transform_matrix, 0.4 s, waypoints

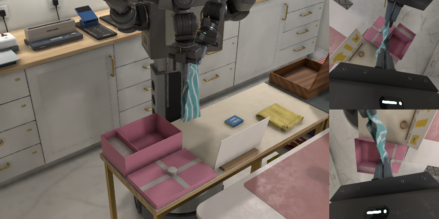R 492 -137 365, -4 4 -100, 72 69 0, 3. L 417 -59 383, 45 -47 -76, -72 -69 0, 2. Base. Camera 1737 -578 1053, -81 23 -54, 28 96 -1
right matrix: -0.691 0.722 -0.038 0.492 0.721 0.692 0.037 -0.137 0.053 -0.002 -0.999 0.365; gripper: 0.003
left matrix: 0.526 -0.722 0.449 0.417 -0.550 -0.692 -0.468 -0.059 0.648 -0.001 -0.761 0.383; gripper: 0.002
base: 0.000 0.000 0.000

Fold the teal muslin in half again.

right matrix: -0.708 0.706 0.002 0.496 0.706 0.708 0.005 -0.146 0.003 0.005 -1.000 0.372; gripper: 0.005
left matrix: 0.519 -0.712 0.472 0.418 -0.529 -0.702 -0.477 -0.071 0.671 -0.002 -0.741 0.382; gripper: 0.005
